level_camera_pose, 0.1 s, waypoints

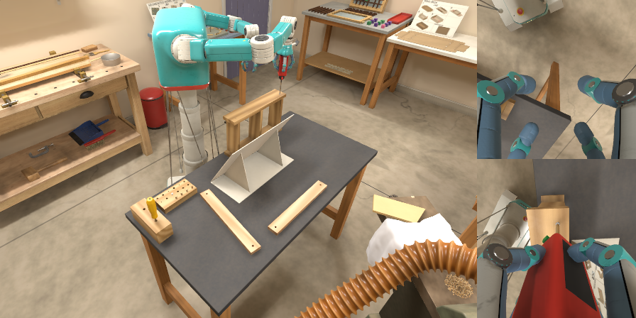R 233 644 1478, -1 100 1, -3 1 -100, 35, tips 0 -22 122, 23 0 121, 0 26 122, -26 0 122. L 75 752 1718, 0 100 -1, -50 1 86, 56, tips 0 35 123, 34 0 123, 0 -35 123, -35 0 123. Base. Camera 1033, 0 65 76, 100 -1 0
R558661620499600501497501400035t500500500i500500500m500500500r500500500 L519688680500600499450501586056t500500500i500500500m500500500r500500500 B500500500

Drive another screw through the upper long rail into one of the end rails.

R558665619499600501495501400020t500534475i458500464m498455464r545501464 L519688679500600499450501587057t500500499
